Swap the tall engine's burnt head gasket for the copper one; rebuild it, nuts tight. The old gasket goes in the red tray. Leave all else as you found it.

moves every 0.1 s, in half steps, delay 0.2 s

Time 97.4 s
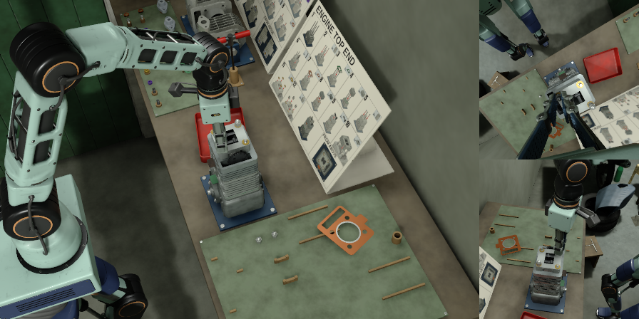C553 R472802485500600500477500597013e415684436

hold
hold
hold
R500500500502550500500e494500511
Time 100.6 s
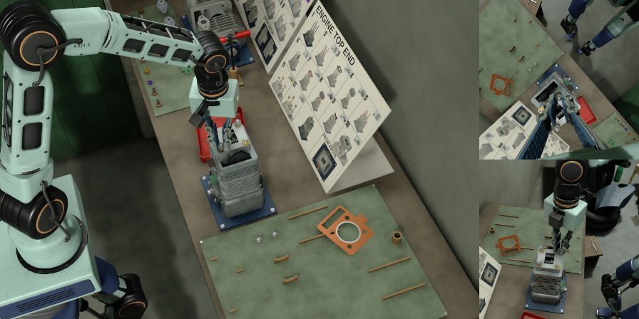C553 R472802485500600500401500515012e405684451

hold
hold
R498500500500464500500
R498500500500424500500
R498500500500398500500
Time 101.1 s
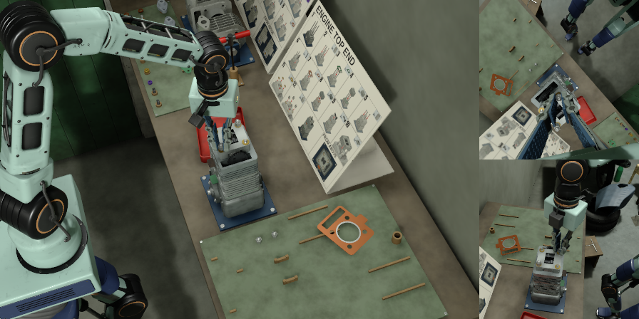C553 R472802485500600500400500506012e405684451

R498500500500386500500
R500500500500382500500
R500500500500380500500
R500500500500380500500
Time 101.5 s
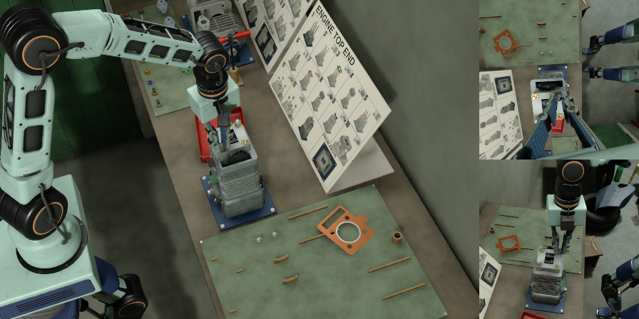C553 R471802485500600500428500431012e407684448

R500500500500382500500
R500500500500380500500
R500498500500380500500
R500498502500380500500
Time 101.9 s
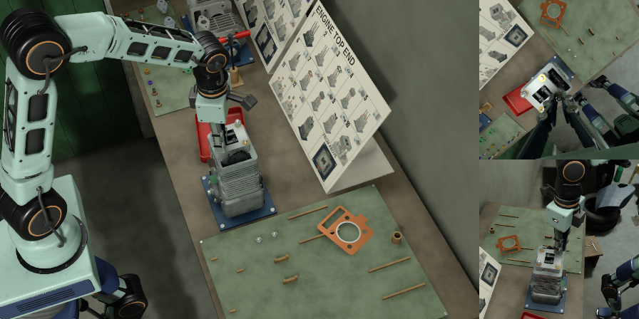C553 R471802484500600500509500400012e408684445

R500498502500380498500
R500498502500382498500
R500498502500380500500
R500498502500378500500
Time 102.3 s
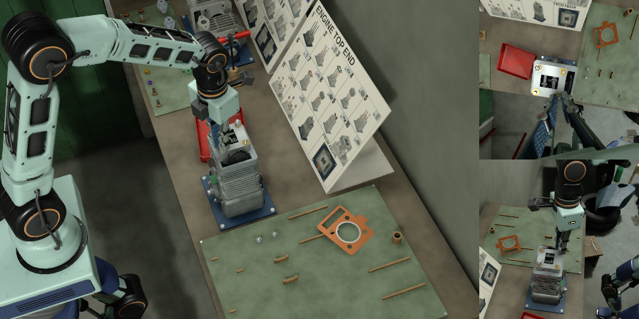C553 R471802484500600500583500445012e410683443

R500498502500380500500
R500498502498378500500
R500498502498382500500
R500498502500380500500
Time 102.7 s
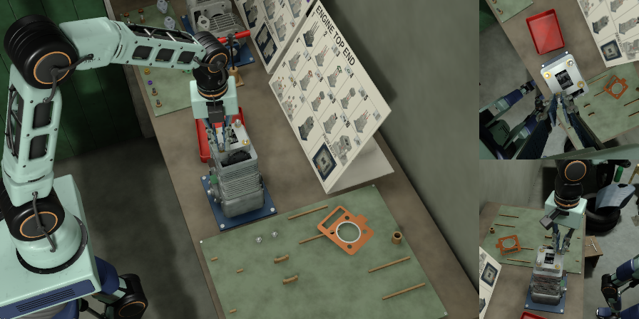C553 R471802484500600500591500542012e412684440

R500498502500384500500
R500498502500408500500
R500498502500436500500
R500496500500466500500
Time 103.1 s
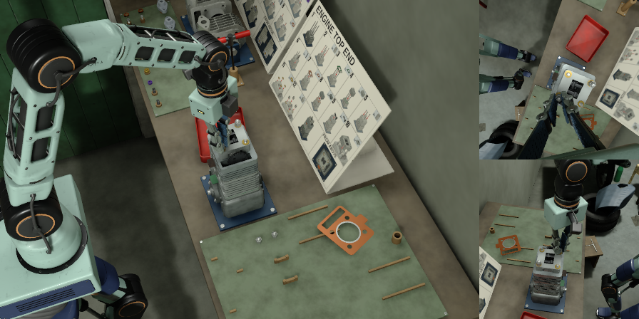C553 R471801485500600500542500591012e413684438

R498492500
hold
R500498500500500500500
hold
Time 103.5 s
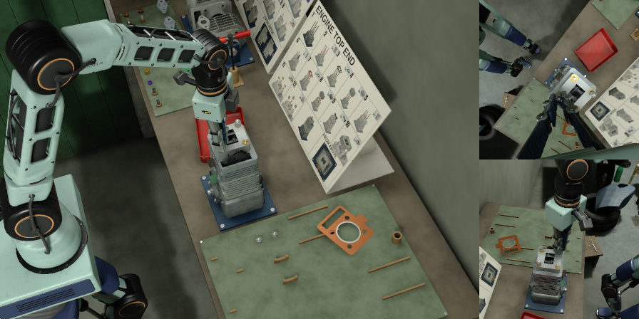C553 R471800485500600500528500596012e413683438

hold
R501484494500504500500
R503472486500512500500
R510474461500532500500
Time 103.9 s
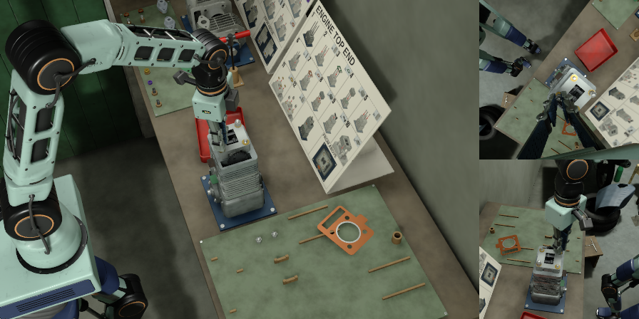C553 R471799484500600500529500596012e412683437

R516488436500550500500
R523496413502566500500
R525500401500576500500
R523514411500574502500
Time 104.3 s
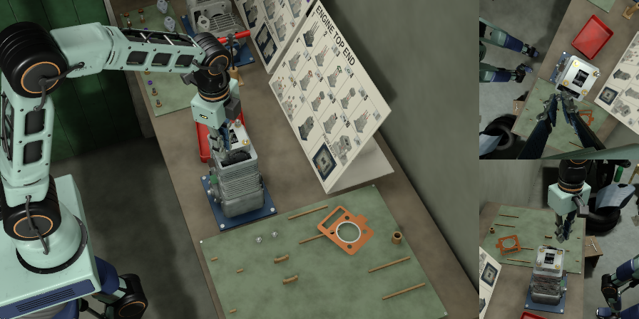C553 R475796471501600500560499580012e408681433

R520528425498570502500
R514550444498562500500
R510570463498554498500
R506590483500550500500e549518521
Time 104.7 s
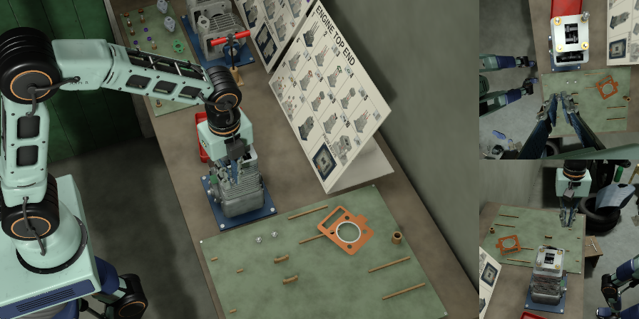C553 R479802455500600500592500539012e410682431

R503602497500546500500
R502606502500542498500
R500606502500542498500
R500608500500542500500
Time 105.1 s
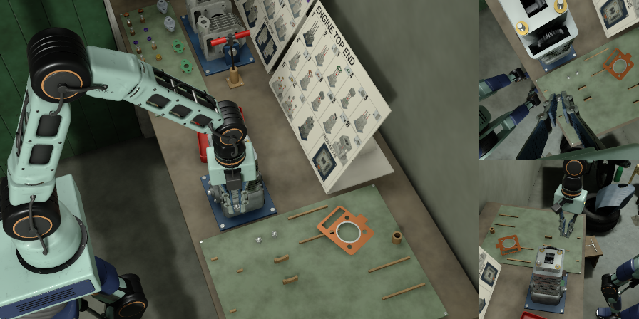C553 R479823453500600500600500504012e423687436

R500606500500542500500
R500604502500542498500
R500598502500540498500
R502578500500532498500
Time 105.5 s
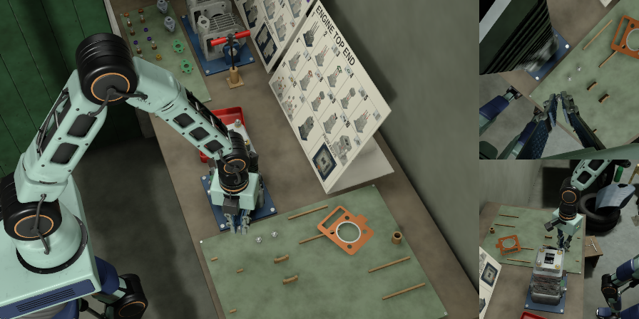C553 R479846452499600500596501472012e438699443

R502554500500520498500
R500532500500510500500
R498520500500502500514
hold
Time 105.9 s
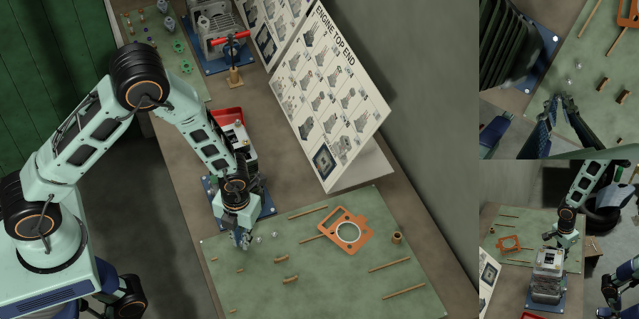C553 R479860452500600500590500456012e447707447

hold
R500500502
hold
hold
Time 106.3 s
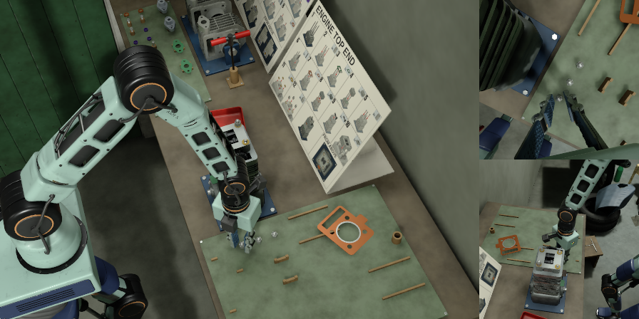C553 R479861452500600500590500457026e447708447

hold
R500480500500502500500
R500454500500510500497
R500424500500542500500
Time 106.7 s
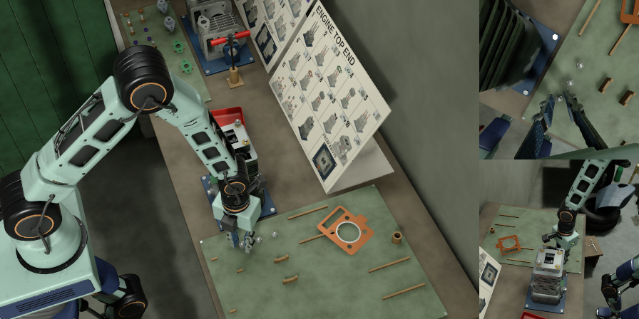C553 R479859453500600500590500456026e446707447

R500402500502574500500
R500392500500588500500e413442516
R498388500500594502500e409448515
R498388502500594502500e413454504
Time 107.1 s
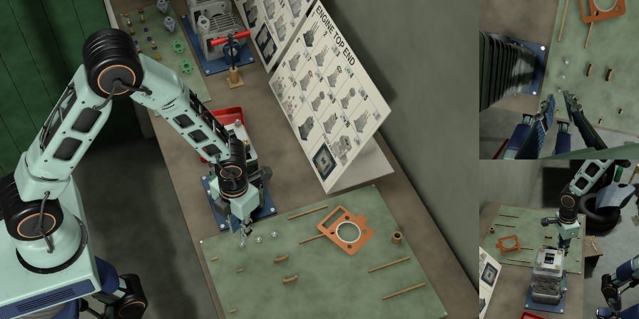C553 R479839452501600500561500420023e431695448

R500388498500594502500e419458495
R500386498500596502500
R500390502500594502500
R501406516500592502500
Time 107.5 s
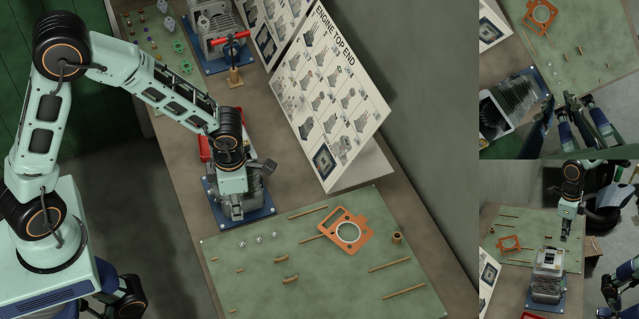C553 R479815453500600501494501400023e413686447

R501422533500590502500
R502446558498586502500
R501468580498580502500
R503486601500578502500
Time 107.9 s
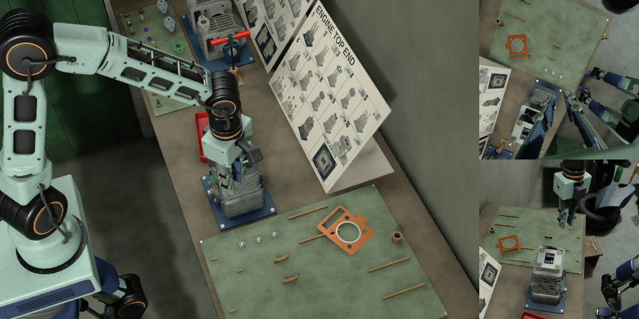C553 R479797460500600501434501425023e404683446

R501496609500574500500
R501500611500574500500e497526573
R501500613500576500500
R502502607500570500500
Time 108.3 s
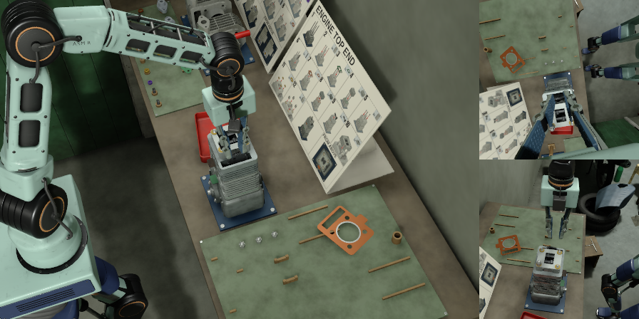C553 R480795482500600500404500472023e404687459

R503506591502560500500
R502522558502540498500
R500536531502522498500
R500534510
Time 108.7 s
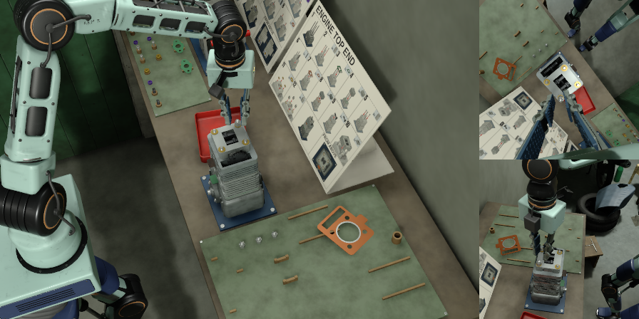C553 R481798501500600499401500516023e404694472

R502522500500502500477
R500512498500500500500
hold
hold
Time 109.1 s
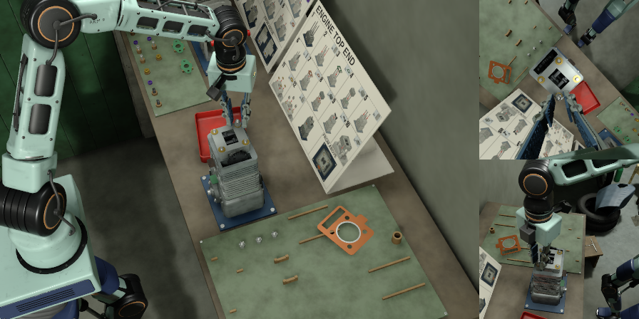C553 R481803503500600500402500519015e406696475

hold
hold
hold
hold
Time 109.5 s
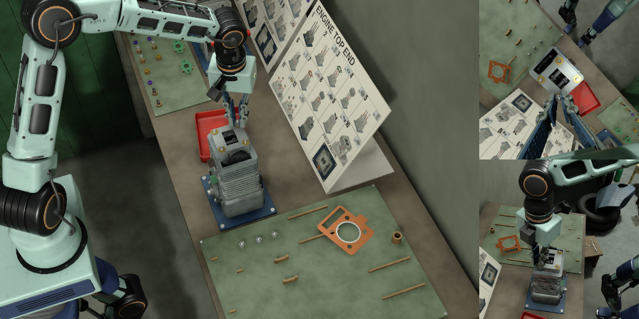C553 R481803503500600500402500519012e405696474

R498498500500450500500
R498498500500400500500
R500498500500378500500
R500498500500380500500
R500498500500382500500
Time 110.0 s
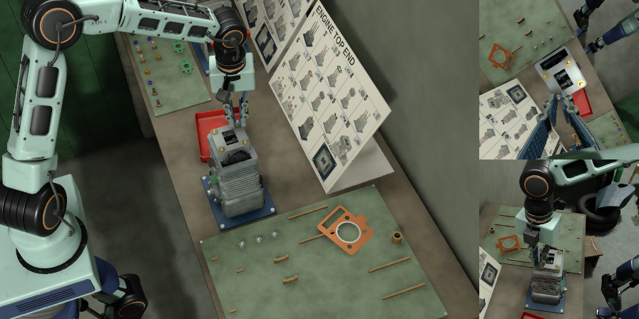C553 R481803503500600500404500472012e408694470

R502498500500378500500
R502498500500378500500
R502498500500380500500e514496481
R504498501500382500500
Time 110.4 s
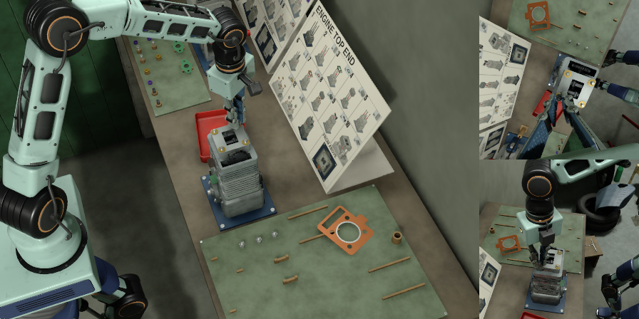C553 R480803503500600500462500407012e412692464

R503498503500382500500
R503498503500382500500
R503496503500380500500
R503496503500382500500
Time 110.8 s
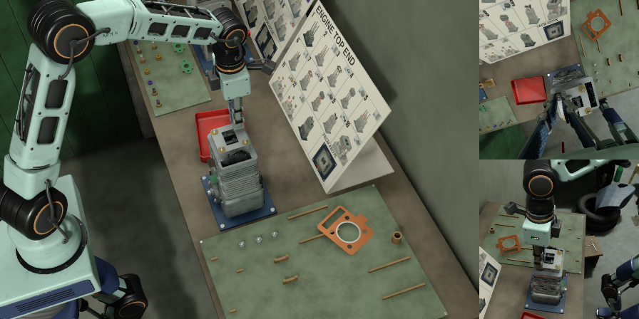C553 R480803502500600500549500413012e415691460

R503496505500380500500
R501496504502382500500
R501496504502380500500
R501496504502378500500
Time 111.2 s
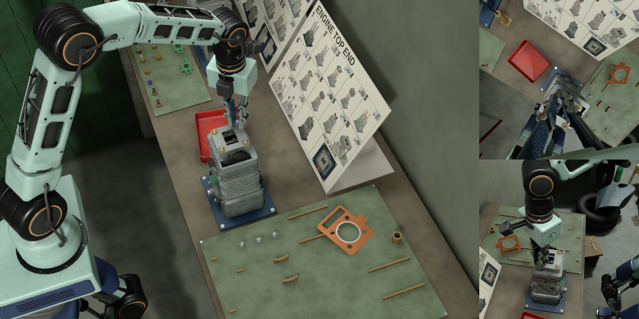C553 R481803502500600499599500483012e419691456

R501496504502378500500e509498486
R501496504500378500500
R499496504500380500500
R500496502502380500500
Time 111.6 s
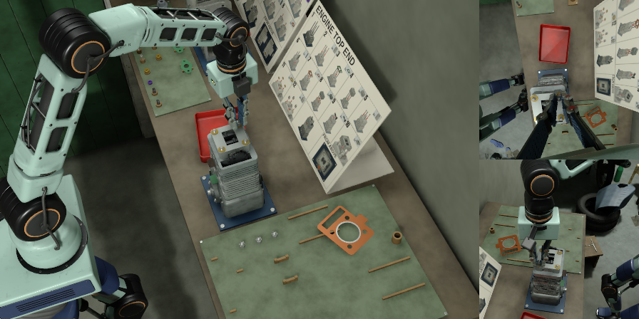C553 R481803502500600500574501567012e422691452

R500496502502382500500
R500496502500384500500
R500496502500394500510
R500496500500436500509
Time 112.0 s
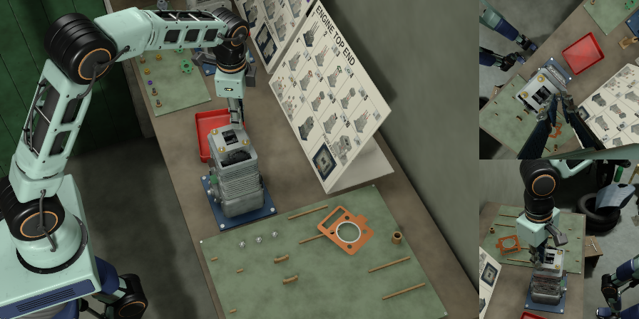C553 R481803503500600500494500600012e425691448

R498498500
hold
hold
R500500500500500500500
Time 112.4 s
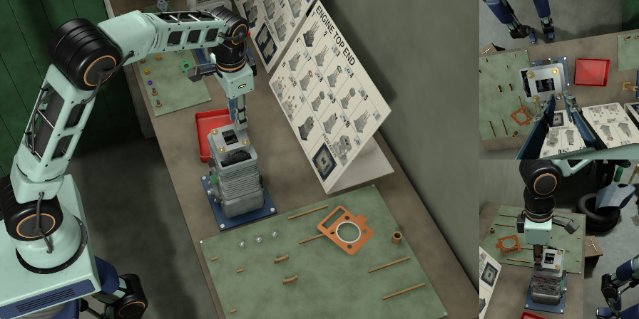C553 R481803503500600500456500590021e426691447

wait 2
R500500498500550500500
R498502498500600500500
R498500500502620500500
R500500500502618500500
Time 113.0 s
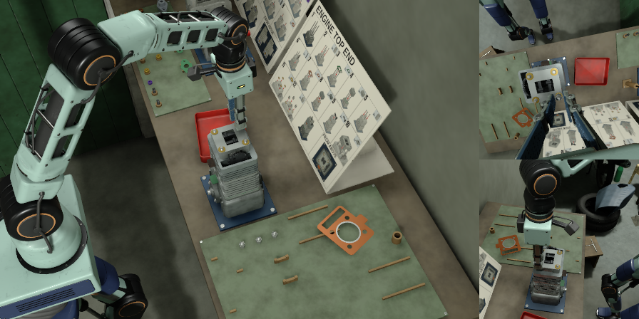C553 R481803503500600500481500598021e425691448

R500500500500620500500
R500500502500622500500
R500500502500622500500e480500524
R500500500500620500500
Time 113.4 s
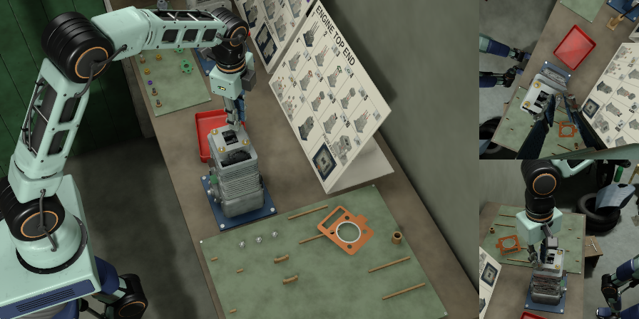C553 R480803503500600500564500577021e422691452

R500500500500620500500
R500500500502620500500
R500500500502618500500
R500500500500620500500
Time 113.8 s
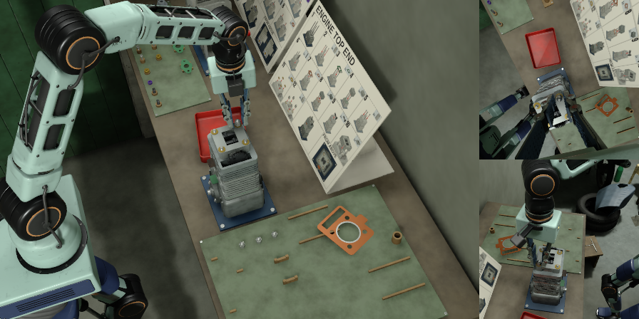C553 R481803503500600500600500498021e418691456

R500500500500618502500
R500500500500618500500
R500502500500622500500e480504526
R498502500500620500500
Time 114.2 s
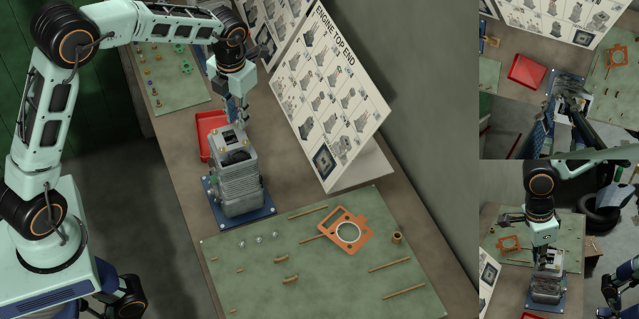C553 R481803503500600500560500420021e415691460

R500500500500618500500
R500500498500618500500
R500500500500622500500
R498500502500620500500
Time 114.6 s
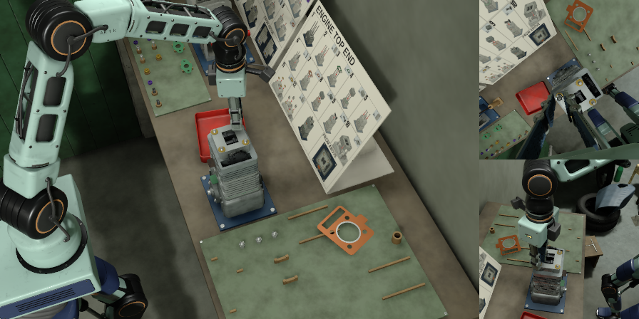C553 R481803502500600500464500407021e411692465

R500500502502620500500
R500500500502616500500e482512529
R500502498500602502500
R500500502500582502479
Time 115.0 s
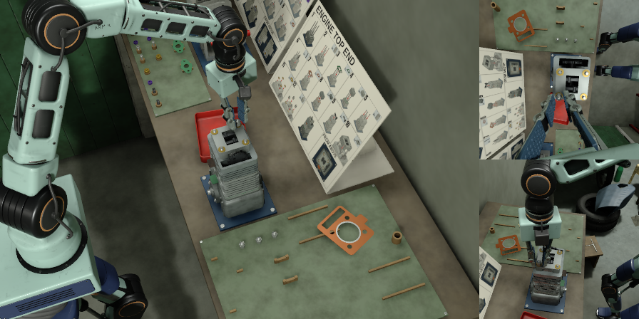C553 R481803503500600501409500459021e408694470

R500500500500546500500
hold
hold
hold
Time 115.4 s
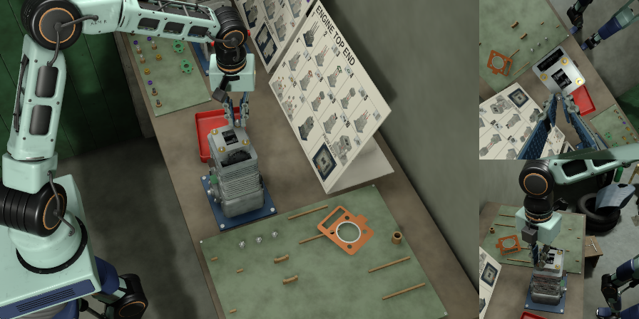C553 R481803503500600501400500508013e406695473

hold
hold
hold
R498500500498450500500
R498500500498400500500
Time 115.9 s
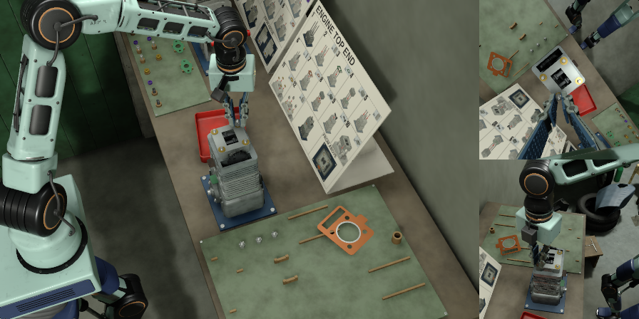C553 R481803503500600501400500508012e406695473

R498500498500378500500
R500500498500378500500
R500498498500380500500
R500498498500380500500
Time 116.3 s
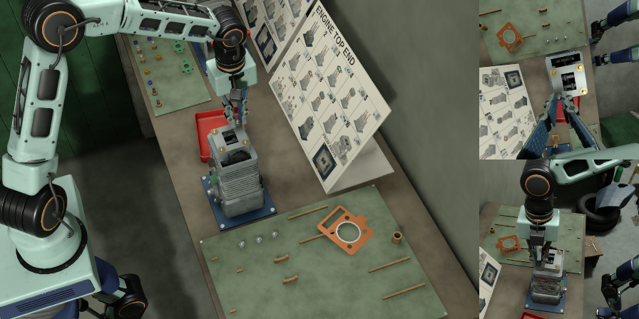C553 R480803503500600500419500442012e409693468

R502498500500380500500
R502498500500378500500
R502498500500382500500
R502498500500380500500
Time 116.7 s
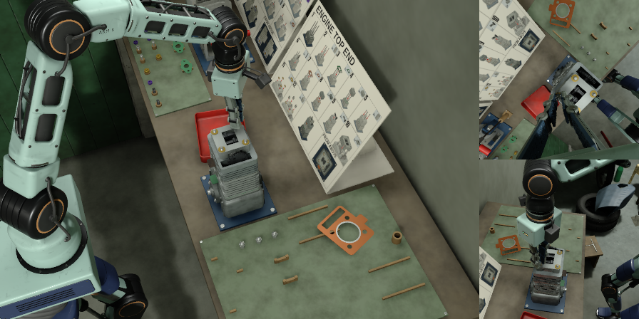C553 R480803502500600500495500400012e413691462

R503498503500380500500e511498486
R503498503500380500500
R502498502500378500500
R501498504500382500500
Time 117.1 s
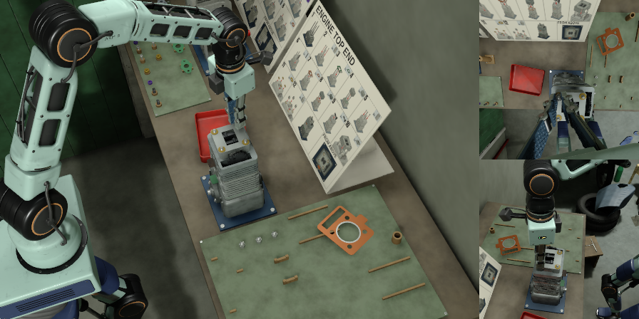C553 R480803502500600500576500435012e416691458

R501498504500382500500
R501498504500380500500
R499498504502380500500
R499498504502380500500
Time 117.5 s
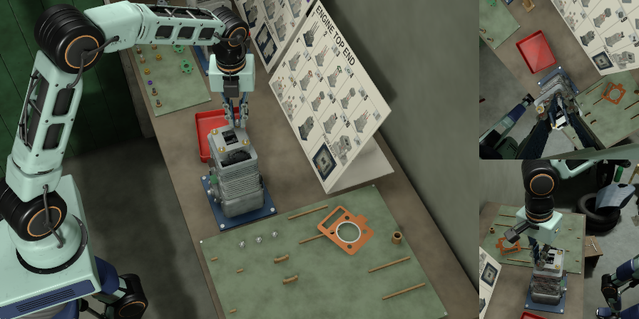C553 R481803502500600499598500518012e420691454

R499498504500382500500
R497498503500380500500
R498498502500380500500
R498498502500382500500e511500486
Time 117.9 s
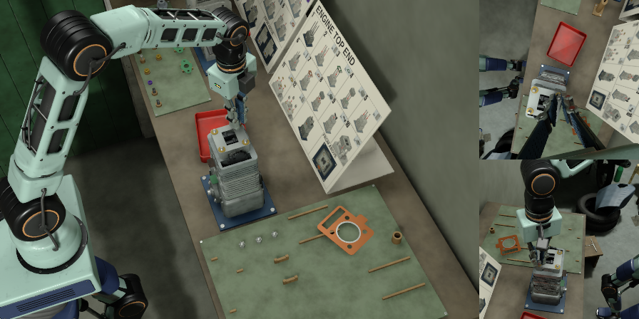C553 R481803502500600500548500588012e423691450

R498498502500396500500
R498498500500420500510
R498498500500454502509
hold
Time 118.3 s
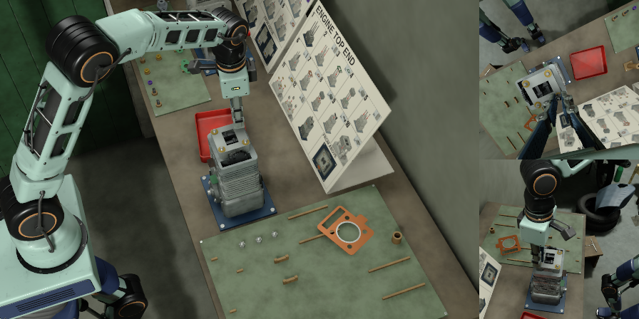C553 R481803503500600500469500595012e426691447

R500500500500498500500
hold
hold
hold
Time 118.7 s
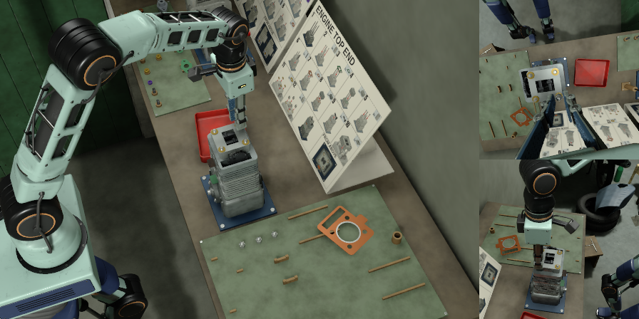C553 R481802503500600500456500590021e426691446

R500502500500550500500
R500500500500600500500
R500500500500620500500
R500500500500618500500
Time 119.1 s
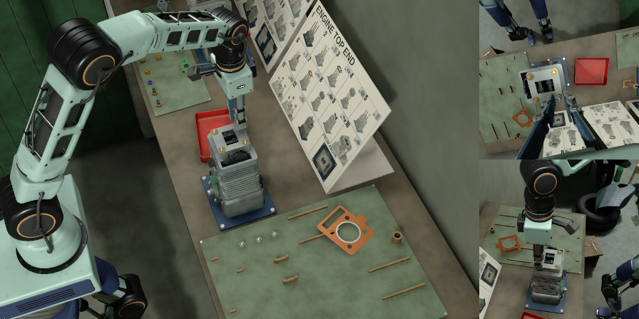C553 R481803503500600500481500598021e425691448

R500500500500620500500
R500500500500620500500
R500500500502620500500
R500500500502620500500e479500522
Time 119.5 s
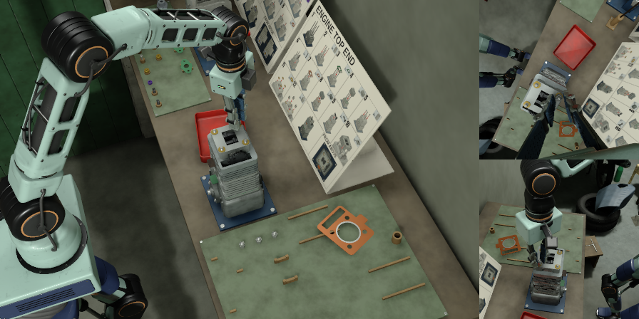C553 R481802503500600500564500577021e422691452

R498500500500622500500
R498500502500620500500
R500500500500618500500
R500500500500618500500
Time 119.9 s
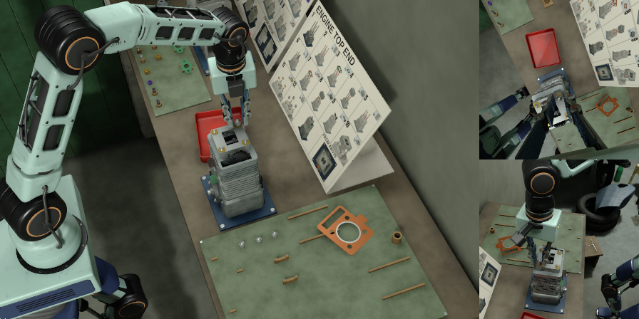C553 R480802503500600500600500497021e417691456

R500500500500620500500
R500500500500622502500
R500502500500620502500
R500502500500620500500
